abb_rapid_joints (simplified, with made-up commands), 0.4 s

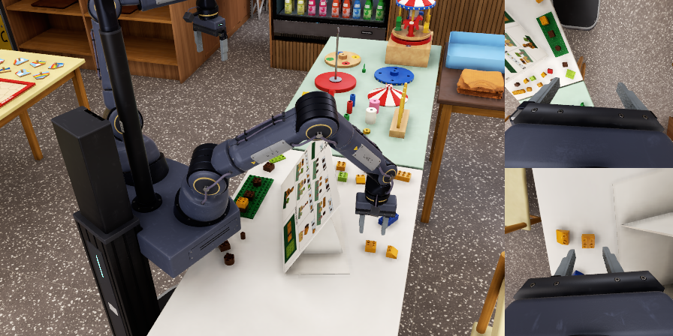R joints 51 38 13 90 -33 43 -53, 397 -512 80, 1 1 -100, -55 83 0, 52. L joints -20 13 4 82 -19 94 24, 416 161 457, 0 0 -100, 0 100 0, 110. Torso joints 549. Base. Camera -621 -1061 1118, 57 58 -58, 69 -72 -5
T_ROB_R: MoveAbsJ [51.2,38.5,12.7,90.4,-33.1,42.5,-52.8], v10, fine, tool0;
T_ROB_R: g_MoveTo 51.9;
T_ROB_L: MoveAbsJ [-20.1,12.8,4.2,81.6,-19.2,94.0,24.4], v10, fine, tool0;
T_ROB_L: g_MoveTo 110.0;
Set_torso [549.3];
Set_base [0.0,0.0,0.0];

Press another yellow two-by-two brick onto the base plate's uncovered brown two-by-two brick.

T_ROB_R: MoveAbsJ [50.7,42.5,11.4,89.0,-35.3,40.6,-46.3], v80, fine, tool0;
T_ROB_L: MoveAbsJ [-20.1,12.7,4.2,81.8,-19.2,93.8,24.4], v10, fine, tool0;
Set_torso [550.4];
